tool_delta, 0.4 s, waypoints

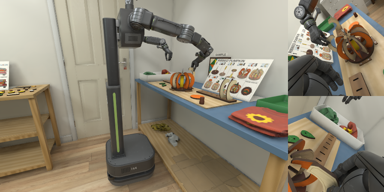R 435 115 1198, -13 99 2, -24 -5 97, 0, tips 13 32 104, 21 44 105, 6 45 105, -9 36 47, -18 35 42. L 252 28 1460, 0 100 0, -58 0 81, 14, tips 13 -26 105, 20 -53 105, 5 -53 105, -8 -34 56, -18 -33 50. Base. Camera 1088, 0 28 96, 100 1 0

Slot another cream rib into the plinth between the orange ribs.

R506506507501500492500t507535479i494480489m498485490r500500500l500500500 L500500500500500500501t500500500i501499500m500500500r500500500l500500500 B500500500
